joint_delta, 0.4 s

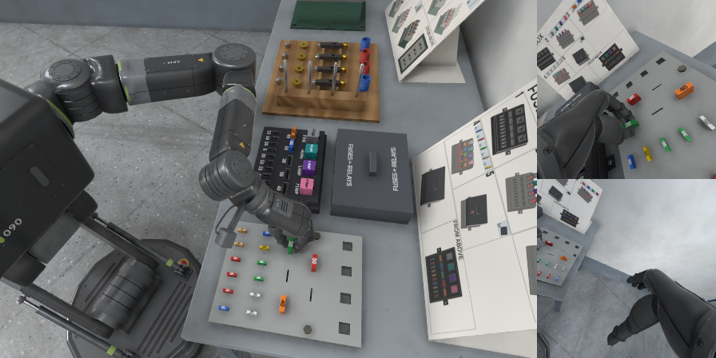R joints 143 51 -84 117 -80 98 -113, 396 -184 322, 0 0 -100, 100 0 0, 96, tips 15 -12 123, 21 106 124, 4 106 125, -13 107 122, -28 104 102. L joints 88 46 -82 113 44 -87 82, 541 187 20, 3 0 -100, -96 -27 -3, 6, tips 15 -35 125, 24 -55 127, 6 -57 126, -10 -40 66, -21 -40 59. Torso joints 189. Base. Camera 663 -86 655, -30 51 -81, 90 43 -6

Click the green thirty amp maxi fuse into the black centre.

L517502514503523483489494t502480492i497511495m499510495r500500495l500500497 B500500500
